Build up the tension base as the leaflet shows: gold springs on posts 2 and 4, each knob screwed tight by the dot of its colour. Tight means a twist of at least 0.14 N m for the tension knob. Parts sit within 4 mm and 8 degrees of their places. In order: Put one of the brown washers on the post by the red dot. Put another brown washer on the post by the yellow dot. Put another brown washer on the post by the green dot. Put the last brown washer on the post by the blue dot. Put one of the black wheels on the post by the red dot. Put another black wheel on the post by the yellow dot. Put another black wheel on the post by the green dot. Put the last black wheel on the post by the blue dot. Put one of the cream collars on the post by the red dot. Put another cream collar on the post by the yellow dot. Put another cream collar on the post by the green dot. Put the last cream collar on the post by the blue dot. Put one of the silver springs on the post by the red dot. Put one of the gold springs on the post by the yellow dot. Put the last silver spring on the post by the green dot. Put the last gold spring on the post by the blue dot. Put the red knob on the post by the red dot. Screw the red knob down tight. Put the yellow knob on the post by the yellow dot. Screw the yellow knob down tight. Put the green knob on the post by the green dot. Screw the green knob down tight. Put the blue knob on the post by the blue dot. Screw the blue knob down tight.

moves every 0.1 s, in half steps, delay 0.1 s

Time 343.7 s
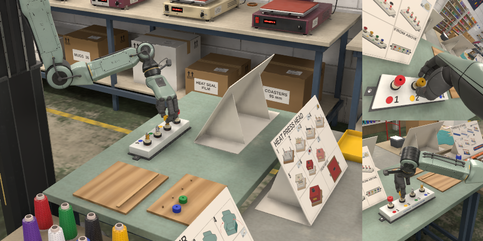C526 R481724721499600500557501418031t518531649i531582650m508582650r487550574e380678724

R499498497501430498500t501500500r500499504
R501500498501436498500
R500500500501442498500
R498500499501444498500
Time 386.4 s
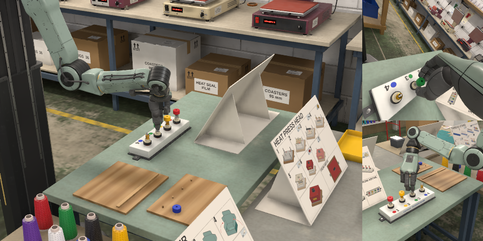C526 R473723705500600500500500600030t519532648i530581650m509581649r487548579e398673707

Ri500498500m500499500
Rt501504500i500495500m500496500
R500500500500502500500i500495500
R500500500500504500500i500495500m500496501
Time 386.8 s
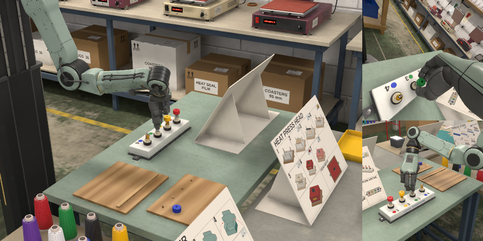C526 R472723705500600500500500600028t519533648i530579650m509580649r487548579e398673707

R498500499500504500500t500503500i500500499m500496500
R498500499500504500500m500495500
Rt500501500i500496499m500498499
R500502500500502500500t501505498i499493499m499497498r500500498
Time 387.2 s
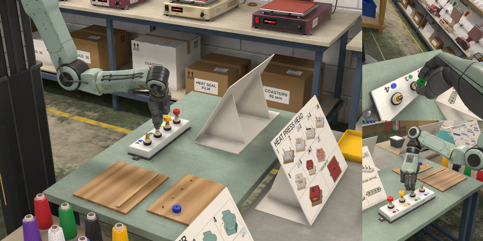C526 R472723705500600500503500600022t519536649i531578650m509577650r487548579e398673707

R500502500500508500500t501510497i499492499m499495497r500500496
R498500499500536500500t502511497m499494498
R498500499500566500500r500500496
R498500499500582500500r500500497
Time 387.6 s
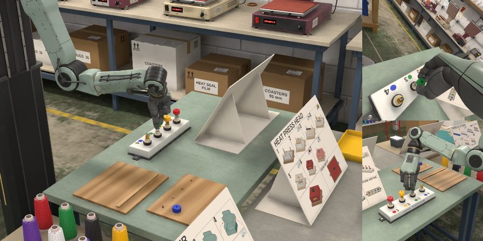C526 R472723706500600500515500599020t519537648i531575650m508576649r487548576e394675708

R496500498498586499500r500500497
R497500501498584499500i499493498r500501497
R497500501498582499500
R497500501499576497500r500501497
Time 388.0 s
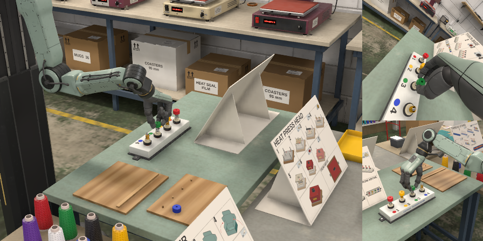C526 R472723706499600500571501570019t519537648i531576650m508576650r487549572e377679715

R497500501499568497500
R497500501500564500500t501510497r500501497
R497500501500560500500
R497500501498556499500
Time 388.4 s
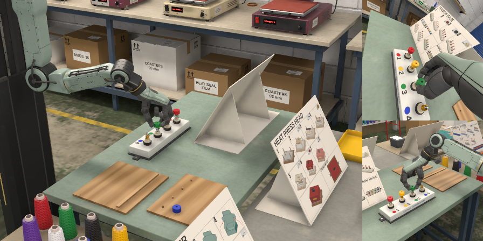C526 R472723706499600501597501524019t519537648i531575650m508576650r486550569e364679721

R497500501498556499500
R499500502498554499500
R499500502498552499500
R499500502500554500500
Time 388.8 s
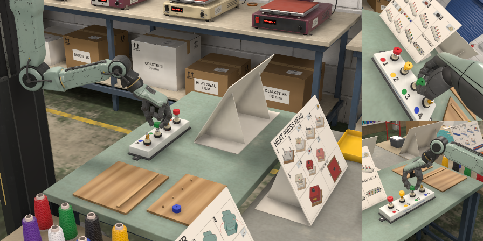C526 R472723706500600501598500481019t519537648i531575650m508576650r486551568e358679721

R499500502500556500500
R499500502499556502500
R499500502499556502500
R499500502499562502500
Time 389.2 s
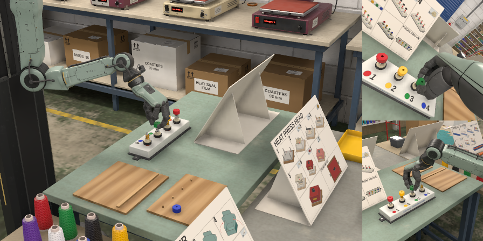C526 R472723706500600501582500443019t519537648i531575650m508576650r486551568e359679720

R501500503499568502500
R501500503499572502500
R502500501501578503500
R502500501501584503500
